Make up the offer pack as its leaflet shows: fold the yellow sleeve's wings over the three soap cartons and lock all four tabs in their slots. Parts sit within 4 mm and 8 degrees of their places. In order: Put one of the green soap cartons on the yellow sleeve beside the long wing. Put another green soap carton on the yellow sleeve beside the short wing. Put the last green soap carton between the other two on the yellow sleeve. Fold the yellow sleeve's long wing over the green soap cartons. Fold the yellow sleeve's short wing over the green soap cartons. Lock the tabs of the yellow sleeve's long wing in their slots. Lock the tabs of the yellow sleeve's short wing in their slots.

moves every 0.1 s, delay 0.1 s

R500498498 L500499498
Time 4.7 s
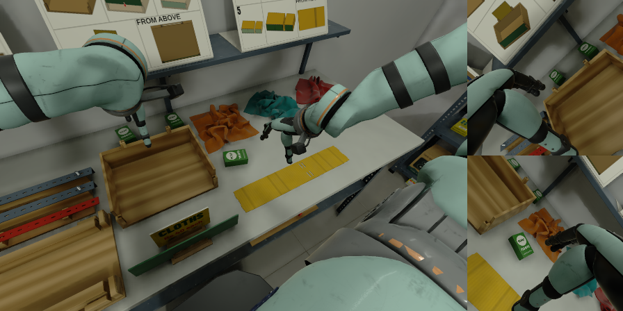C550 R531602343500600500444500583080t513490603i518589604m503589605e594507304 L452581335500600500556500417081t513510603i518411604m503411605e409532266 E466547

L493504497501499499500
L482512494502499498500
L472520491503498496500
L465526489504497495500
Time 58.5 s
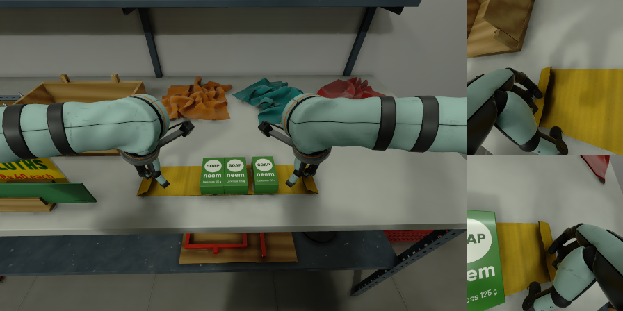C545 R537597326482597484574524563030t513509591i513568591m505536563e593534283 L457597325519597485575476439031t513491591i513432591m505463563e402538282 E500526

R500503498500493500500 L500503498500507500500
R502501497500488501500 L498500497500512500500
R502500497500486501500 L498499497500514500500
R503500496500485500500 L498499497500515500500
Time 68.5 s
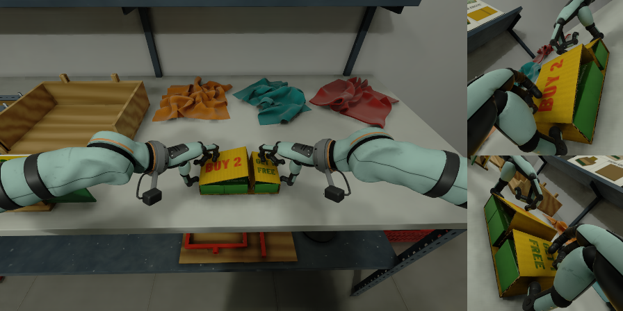C545 R522593331462592514431462561031t513509591i513569591m505536563e615557268 L486593330537591515434538435030t513490591i513431592m505463563e389558272 E500526

R500499498500502498500 L501499498500499502500
R499500498499504494500 L501500498499498506500
R499500498499504492500 L501500498499496508500
R499499498500504492500 L501500498500495508500i500500501
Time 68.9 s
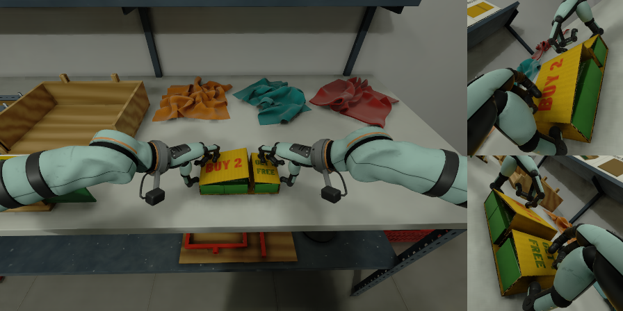C545 R522593330466593514431466564031t513509591i513569591m505536563e614556268 L486593330533593515433535434030t513490591i513431591m505463563e390558273 E500526

R499500498500505493500 L501500498500496507500
R499500498500504494500 L500499498499496506500
R500500498500504494500 L500499498499496506500
R500499498500504495500 L501499498500496505500
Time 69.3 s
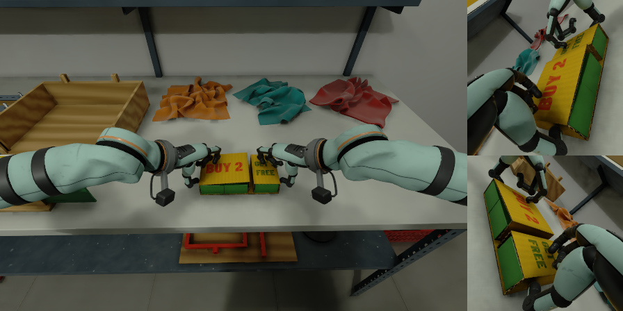C545 R522594330477596516432473568031t513509591i513569591m505536563e612555271 L485594330522596517435527430030t513490591i513431591m505463563e393556276 E500526

R500499498500503498500i499499500 L501499499500497502500
R500499499499501501500 L500499499500498499500
R500500499500501500500 L500499499500499500500
R500500499500502496500 L500500499500498504500
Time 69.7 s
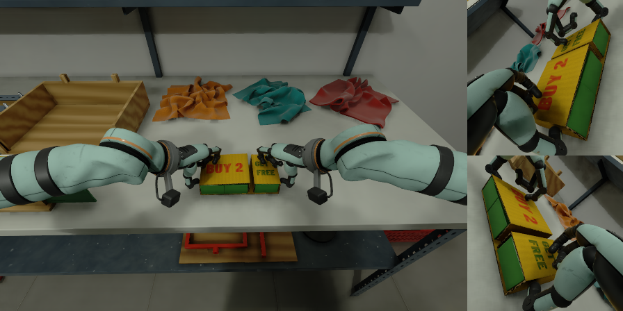C545 R522594330481597516434475571031t513509591i513569591m505536563e612555271 L485594330518597517437525426031t512490591i513431591m505463563e394556277 E500526

R500500499500502494500 L501500499500497506500
hold
R500501499 L500499499
Lt501500500
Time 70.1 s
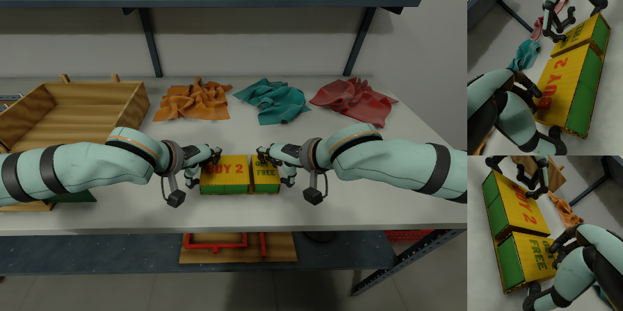C545 R523594330487598517434478572031t513509591i513570591m505536563e610554273 L485594330512598518438522425031t512490591i513430591m505463563e396555278 E500526

Ri500499501
R500501499499499501500e500498500
R500500500499495505500
R501500500499494507500i500498502 Li499501500
R501499500500495506500
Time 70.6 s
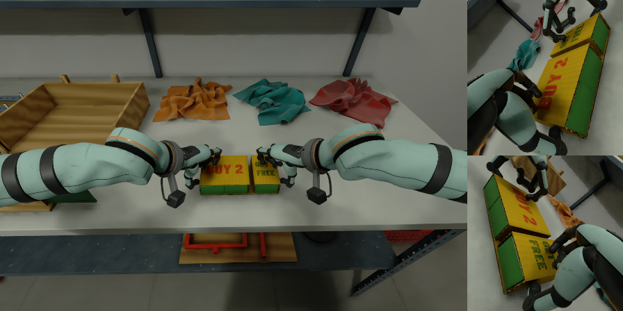C545 R522594330481597516432476570031t513509591i513569591m505536563e611554272 L485594330512598518438522425031t512490591i513430591m505463563e396555278 E500526

R500499500500497504500
R500499500500498503500
Ri500499500
hold
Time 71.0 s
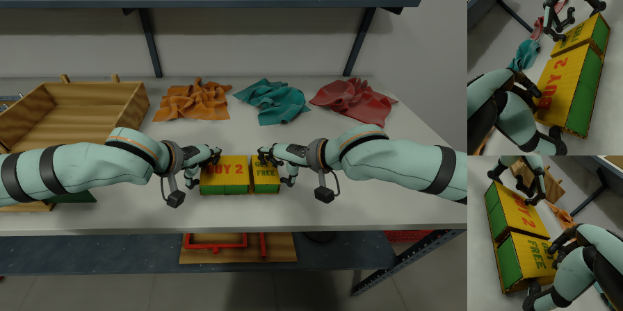C545 R522594330475596515431472567030t513509591i513568592m505536563e613554270 L485594330512598518438522425031t512490591i513431591m505463563e395555278 E500526

Ri500500499 Lt501501500
Li500502501
hold
Lt501500500
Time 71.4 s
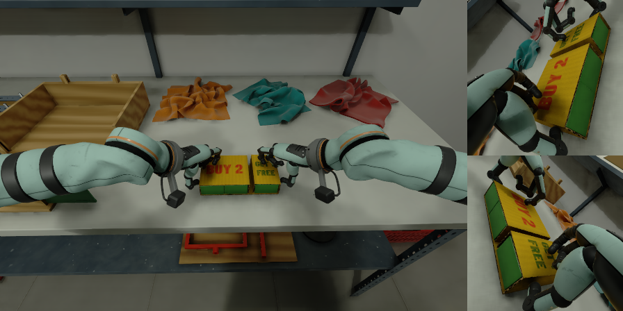C545 R522594330475596515431472567030t513509591i513568592m505536563e613554270 L485594330512598518438522425031t513491591i513431591m505463563e395555278 E500526

hold
Li500501500
R500499499i500501500
R500500499 Lt501499500
hold
R500501499
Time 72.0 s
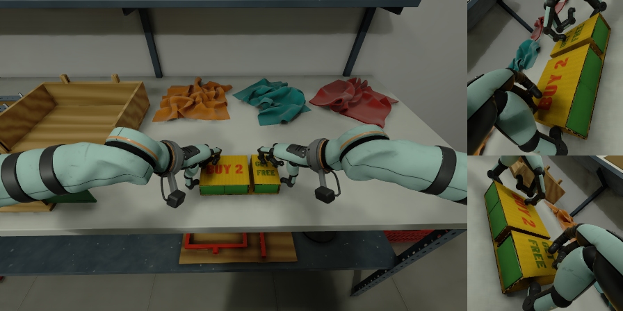C545 R523594330475596515431472567031t513509591i513569591m505536563e613555270 L485594330512598518438522425031t513491591i513431592m505463563e395555278 E500526

R500501499
R500501499 Lt501499499
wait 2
R499501499
R499502499 L501500499
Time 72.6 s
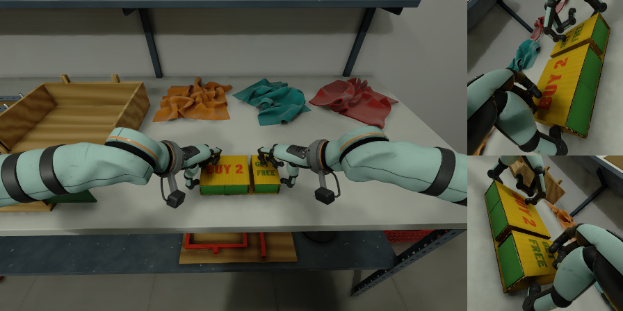C545 R523595331475596515431471567031t513509591i513570591m505536563e613555270 L485594330512598518438522425031t513490591i513431591m505463563e395555278 E500526

R499502499i500499501 L501501499i500501499
R498503499 Lt500500499
L500501500i500502500
hold
Lt501500500
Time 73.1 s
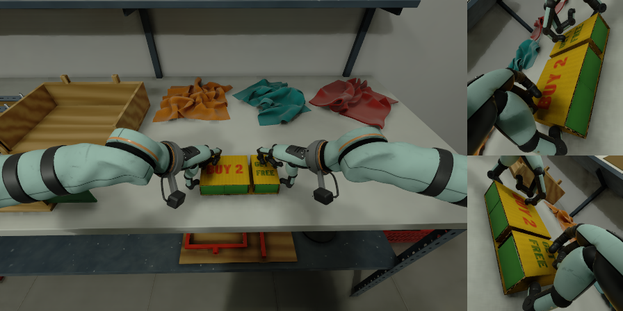C545 R522595331474595515431471567031t513509591i513570591m505536563e613555271 L485594330512598518438522425030t513490591i513431591m505463563e395556279 E500526

hold
R500502499
R500501499
R499499499
R499497499i500498502 Li500501501
R500496499 Lt501500500
hold
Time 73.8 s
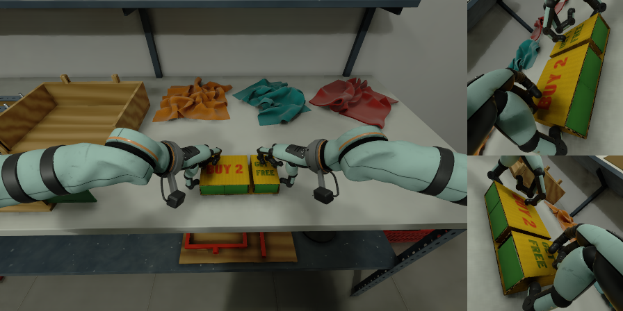C545 R522594331475596515431471567030t513509591i513569592m505536563e612555271 L485594330513598518438522425030t513490591i513431591m505463563e395555278 E500526

Li500501502
hold
R501499499i500500499 Li499501502
L500501499
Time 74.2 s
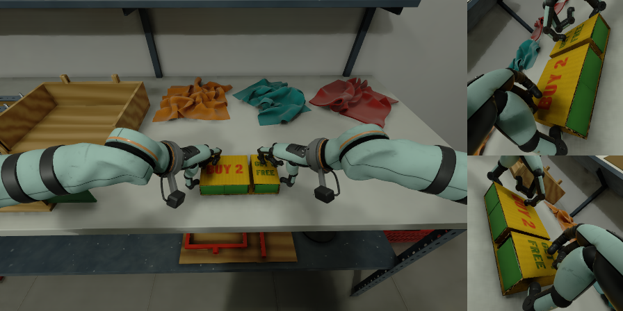C545 R522594330475596515431472567030t513509591i513568593m505536563e613554271 L485594330513598518438522425030t513490591i513431591m505463563e395555278 E500526

Ri500501499
hold
hold
hold
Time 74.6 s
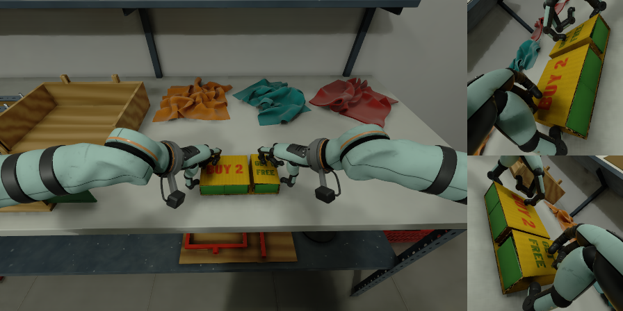C545 R523594330475596515431472567030t513509591i513569591m505536563e613554270 L485594330513597518438522425030t513490591i513431592m505463563e395555278 E500526

hold
R500499500 Li499500500
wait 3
R501499500
R503499500
R504500499
